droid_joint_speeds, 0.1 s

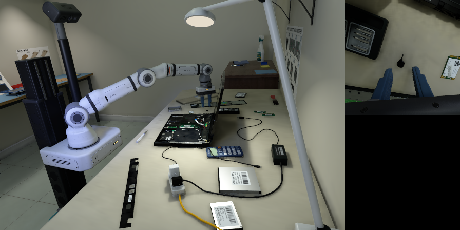R joints -46 66 32 0 82 99, 584 539 38, -1 0 -100, -81 -59 0, 34. Torso joints 325. Base. Camera 962 -798 505, -39 85 -35, 92 39 -9

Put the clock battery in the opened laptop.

[0.02, 0.03, 0.11, 0.00, -0.15, 0.03, 0.69, 0.000, 0.000, 0.000, 0.00]
